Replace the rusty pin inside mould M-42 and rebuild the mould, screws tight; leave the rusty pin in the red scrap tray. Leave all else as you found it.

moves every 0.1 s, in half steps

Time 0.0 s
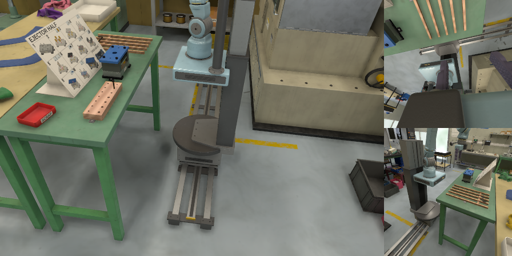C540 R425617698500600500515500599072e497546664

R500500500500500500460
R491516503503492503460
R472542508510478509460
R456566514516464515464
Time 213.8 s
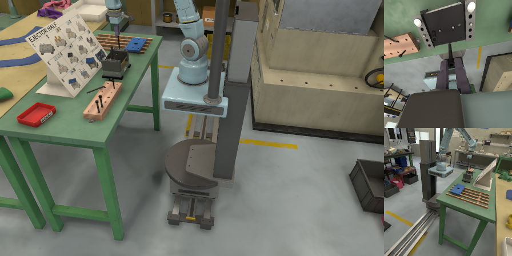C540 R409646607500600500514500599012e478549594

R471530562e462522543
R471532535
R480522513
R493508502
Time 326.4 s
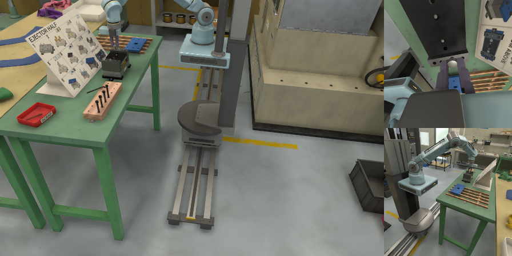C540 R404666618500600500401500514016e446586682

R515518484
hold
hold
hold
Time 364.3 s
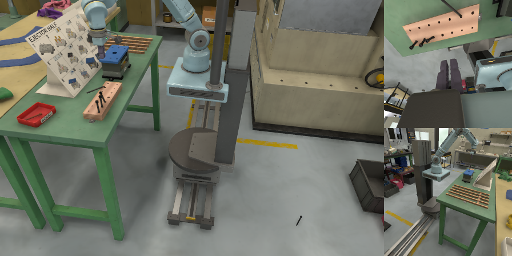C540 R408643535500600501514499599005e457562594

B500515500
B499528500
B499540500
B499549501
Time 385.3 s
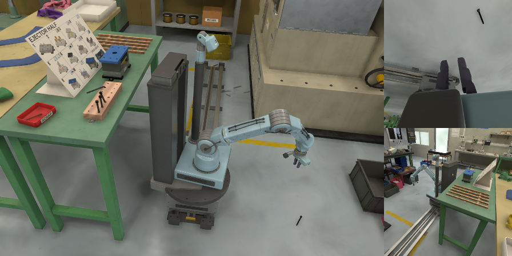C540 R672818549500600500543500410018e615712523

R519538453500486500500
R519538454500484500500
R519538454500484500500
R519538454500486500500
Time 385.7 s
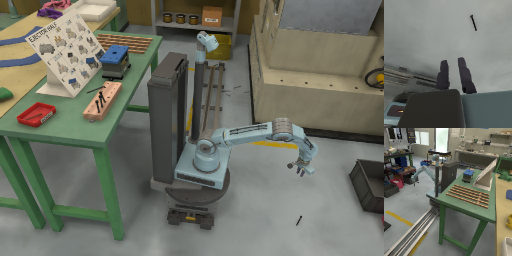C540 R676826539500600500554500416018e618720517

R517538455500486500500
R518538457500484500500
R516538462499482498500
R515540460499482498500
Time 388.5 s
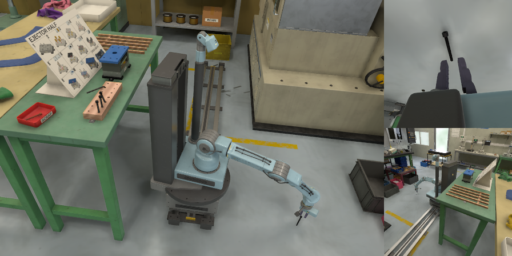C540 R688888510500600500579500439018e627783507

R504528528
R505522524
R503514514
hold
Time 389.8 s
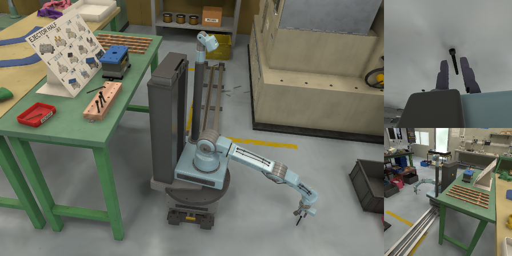C540 R691896516500600500578500438022e628792514

R504510505
R506510504
R506510504
R504510505
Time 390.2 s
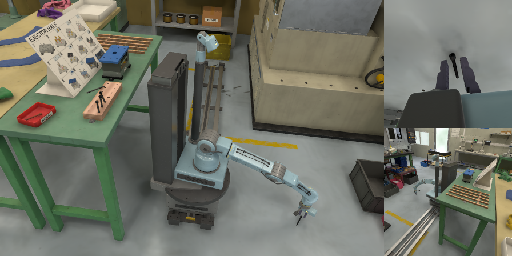C540 R692898517500600500579500438022e628795516

R503510503
R503510501
R503510501
R501512502
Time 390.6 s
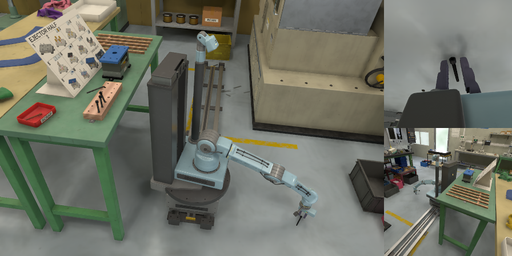C540 R692900517500600500579500438022e627799518

R500510500
R500510500
R500512500
R498514501
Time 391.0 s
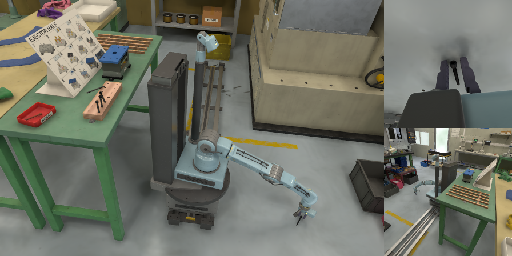C540 R692903518500600500579500438022e627802520

R500510500
R500500500
hold
R502500499500500500500
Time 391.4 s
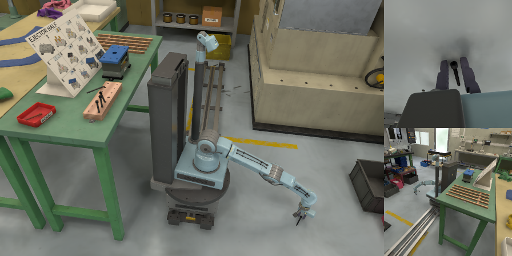C540 R692903518500600500579500438022e627803520

hold
R500500500
hold
hold
R501500497
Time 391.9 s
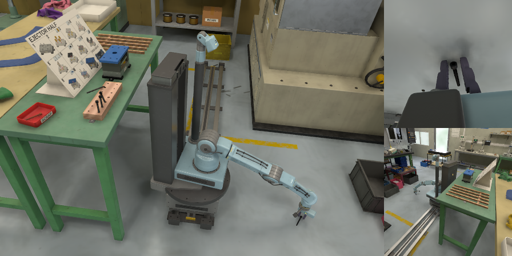C540 R692903518500600500579500438022e627803520

R502500495500500500478
R502500495
R503500497
hold
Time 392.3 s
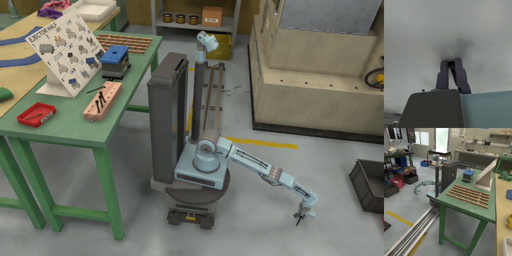C540 R693903517500600500579500438012e626804521

hold
hold
R490486502
R478474504
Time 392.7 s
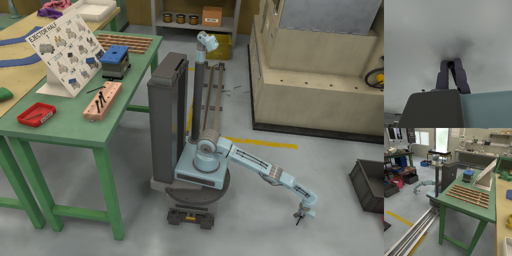C540 R692902517500600500579500438012e627801519

R463478503
R443494508
R431498510
R423498511
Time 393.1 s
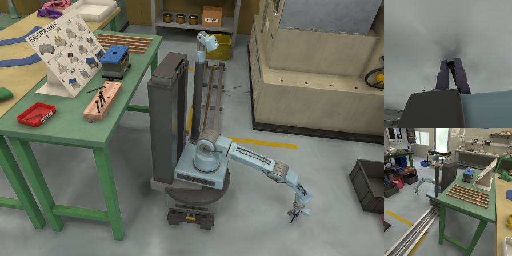C540 R681899518500600500578500438012e628786510

R419500511
R419502511
R427502510
R442502511
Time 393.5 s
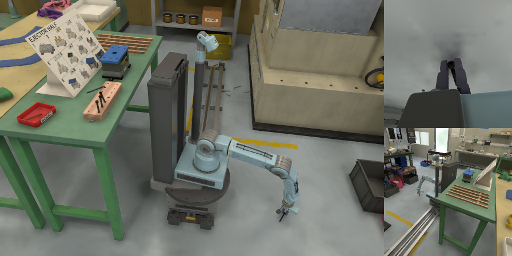C540 R664899521500600500578500438012e629775509

R460510508
R480520503
R492518501
hold
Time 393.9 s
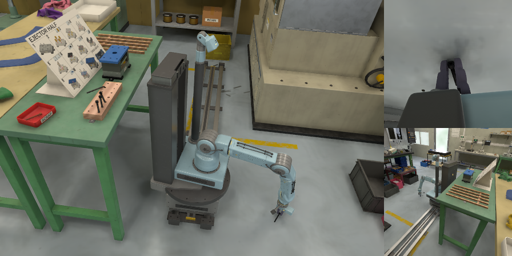C540 R658902522500600500578500438012e630775511

hold
hold
R502502499
R500508500
R500512500
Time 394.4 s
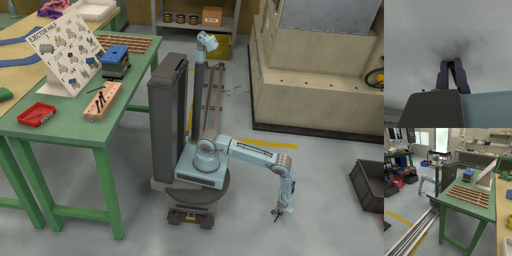C540 R658903522500600500578500438012e630775511

R500500500
hold
hold
hold
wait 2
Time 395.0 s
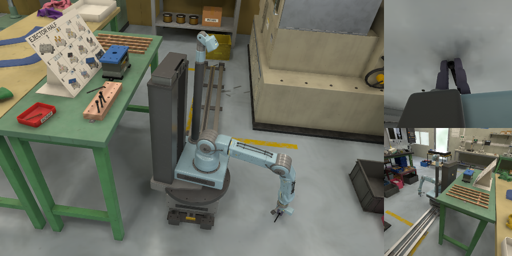C540 R658903522500600500579500438012e630775511

R500500500500500500510
R500500500500500500506
hold
R498500501
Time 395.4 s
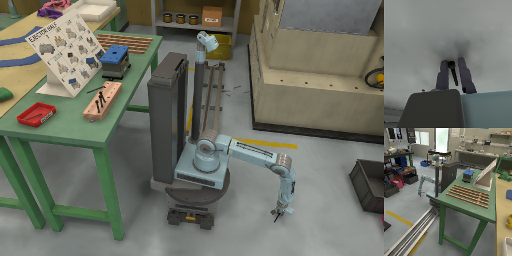C540 R658903522500600500578500438018e630775511

hold
R499498503497500503500
R496498501491500505500
R498496501485500512500
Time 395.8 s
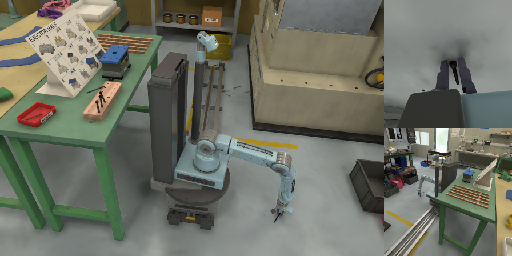C540 R657902522497600496578500438018e631775514

R497496499478500517500
R497498499473500520500
R497498499472498521500
R497498499472500523500
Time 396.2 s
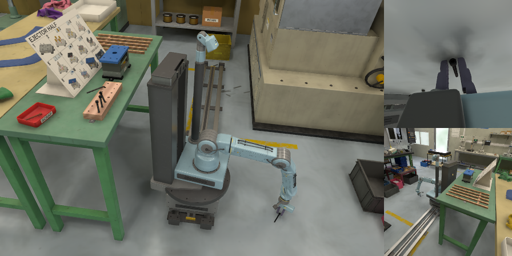C540 R657902522482595477579500438018e633777525

R499498498472500523500
R499498498470500522500
R497498499472500521500
R497498499472500521500
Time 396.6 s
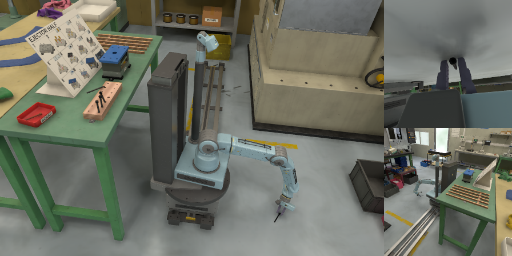C540 R657901521466584457579500438018e634785537

R499498498473500520500
R500500500477500519500
R500500500480500516500
R500502500488500509500
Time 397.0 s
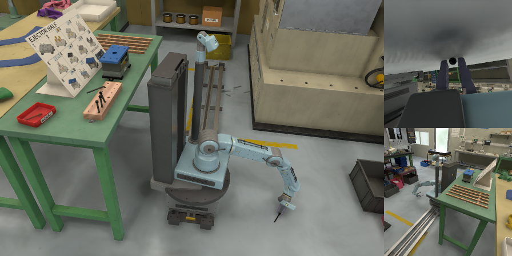C540 R657901521457571445579500438018e632797547

R500500500
hold
R500500500
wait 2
R502500499
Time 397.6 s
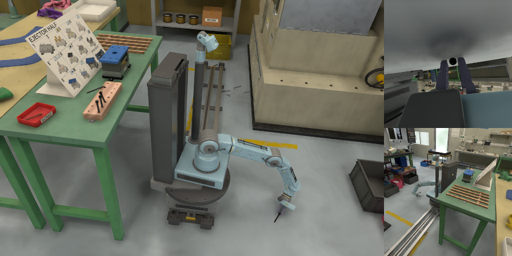C540 R657901521456571444579500438018e632798547

R504500499500500500482
R504502499
hold
hold
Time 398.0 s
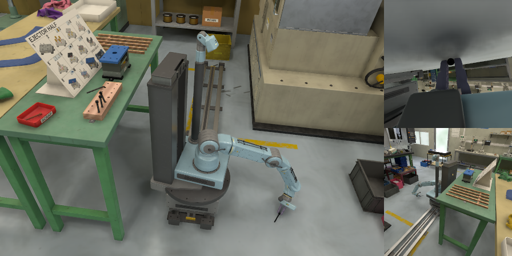C540 R657901521456571444579500438012e631799547

hold
hold
hold
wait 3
R500474500
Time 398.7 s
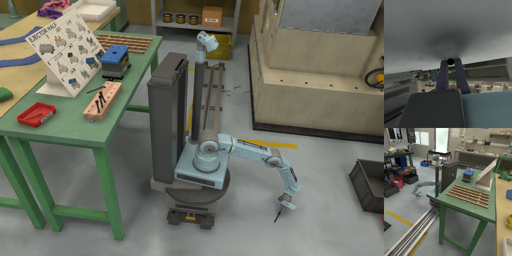C540 R657901521456570444579500438012e631799547

R500448500
R502432499
R496434501
R496434506
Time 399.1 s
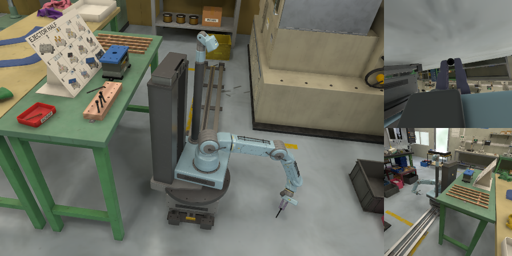C540 R657886521456571444579500438012e635783547

R495438510499502498500
R495448510498510490500e504434492
R495458510497518482500
R494454513497522475500
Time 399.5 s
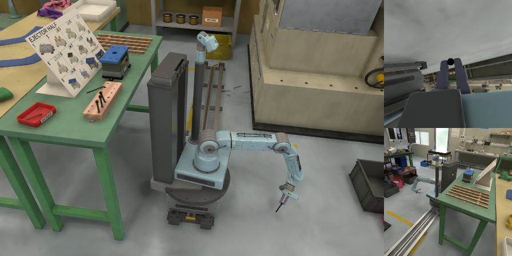C540 R656875523459574447572491431012e636769546

R492444520496524472500
R491438521498526471500
R491434522498526473500
R491432522497526474500
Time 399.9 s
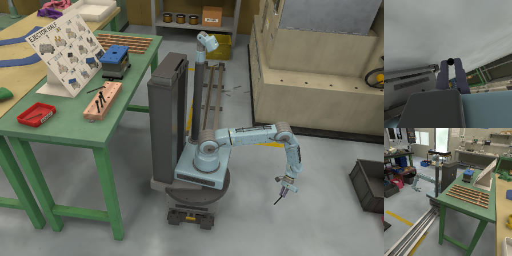C540 R654862528466582453554476419011e634750547

R491432522497526474500
R491432521496526472500
R491430521496524472500
R489430523498524473500
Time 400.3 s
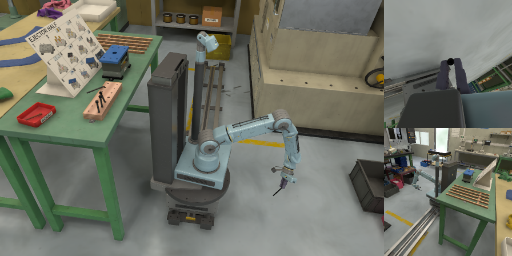C540 R652846533476587456531464412011e628731550

R491432522498526473500
R492432520497526474500
R491430521496526472500
R491432521496524472500
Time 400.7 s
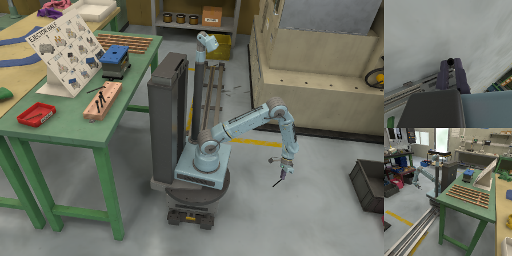C540 R650831537487590458505458409011e619715555

R491432521497524474500
R491430521497526474500
R492432520497526474500
R491430522498524471500e446444520
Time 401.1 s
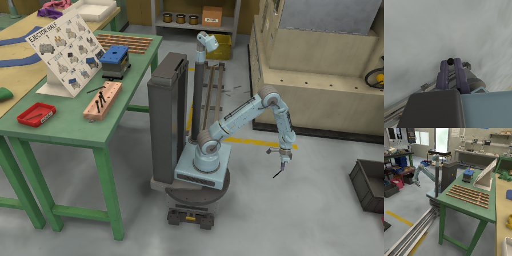C540 R648816542497590457479458412011e608702561

R491432521498524471500
R490432519497526474500
R490430519497526474500
R492428520496524472500
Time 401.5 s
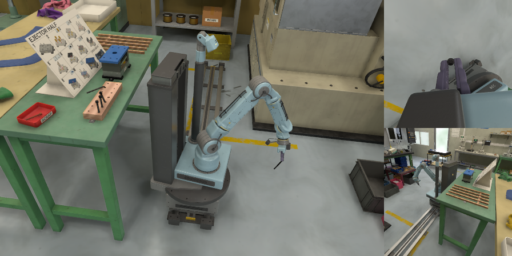C540 R646800546508589455454463419011e595690565

R492430520496524472500
R491430521497526474500
R490430519497526474500
R490430519496526472500
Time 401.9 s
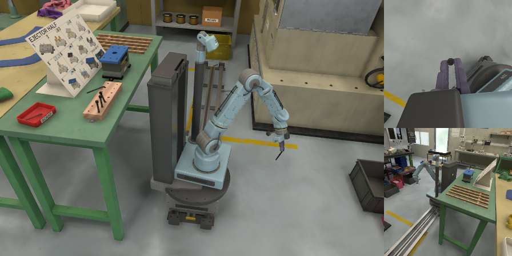C540 R645787550516585450435472430011e582682569

R492430518496524472500
R492430518498524471500
R490430519498526473500
R490430519497526474500
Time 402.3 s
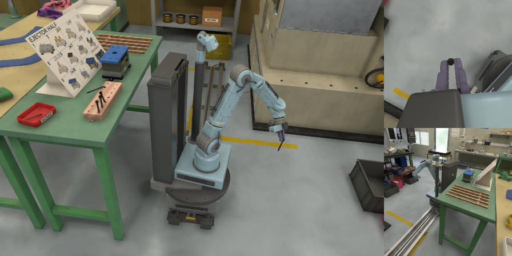C540 R642769555525579444416488447011e570677569

R492434518497524474500
R492448514496518478500
R495462508497514486500
R498480505499508492500
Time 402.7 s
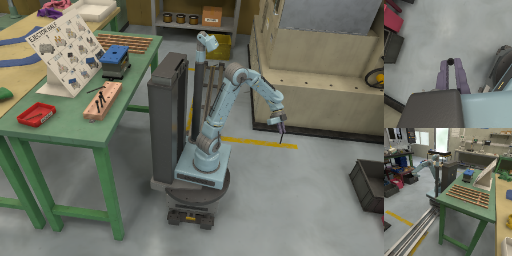C540 R641759557528574439409500458011e563674568

hold
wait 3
R500500500
R500496500
R500490500e501490497
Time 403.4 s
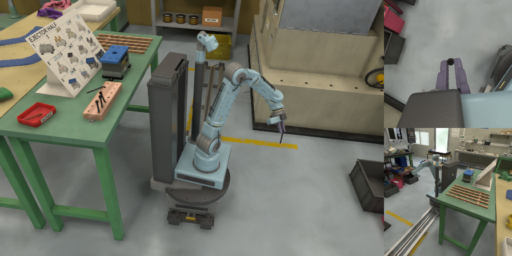C540 R641758558529574439409500458011e562674568

R500484500e502482499
R500478500e503476501
R500474500e501472502
R500466500e501466502
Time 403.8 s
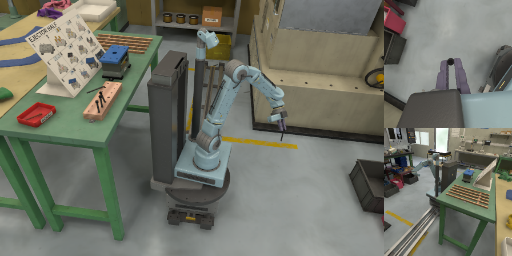C540 R641754558529574439409501458011e562669568

R500460500e500460500
R500454500e499458498
R500448500e496456495
R500450500e497458497
